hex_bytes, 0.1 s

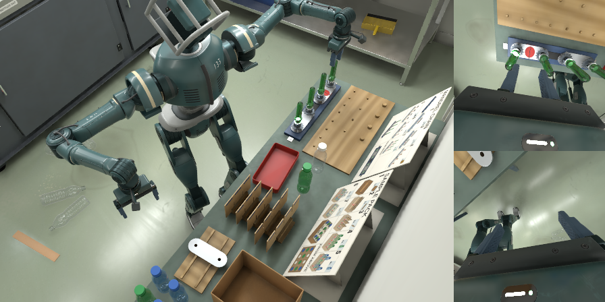R -363 1152 642, 0 100 0, -83 0 -55, 110. L 395 1123 1297, -1 100 0, -63 0 -78, 40. Base. Camera 1350, -5 80 60, 100 6 0

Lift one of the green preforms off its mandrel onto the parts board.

8008008008008008000007BA7817F57EA7F37F0A1F800800800
